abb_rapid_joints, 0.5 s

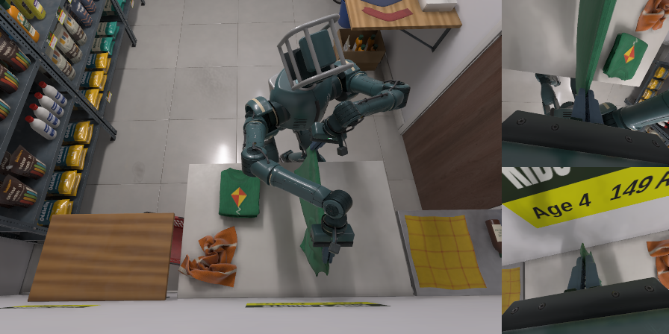R joints 127 30 -106 56 -93 87 -130, 643 -314 325, 52 -28 -81, -46 -89 1, 4. L joints 126 -4 -74 71 129 -98 62, 305 -135 323, -11 -23 -97, -44 -86 26, 3. Torso joints 267. Base. Camera 601 -536 1182, -36 17 -92, 47 88 -2
T_ROB_R: MoveAbsJ [126.8,29.7,-106.2,56.4,-93.5,87.4,-130.3], vmax, fine, tool0;
T_ROB_R: g_MoveTo 3.9;
T_ROB_L: MoveAbsJ [125.6,-4.3,-73.7,71.3,129.1,-98.3,61.6], vmax, fine, tool0;
T_ROB_L: g_MoveTo 3.3;
Set_torso [266.8];
Set_base [0.0,0.0,0.0];

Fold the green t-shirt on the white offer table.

T_ROB_R: MoveAbsJ [123.0,29.6,-107.2,62.4,-94.8,84.1,-122.6], vmax, fine, tool0;
T_ROB_R: g_MoveTo 0.0;
T_ROB_L: MoveAbsJ [120.8,3.1,-77.1,84.5,127.3,-92.4,62.9], vmax, fine, tool0;
T_ROB_L: g_MoveTo 0.0;
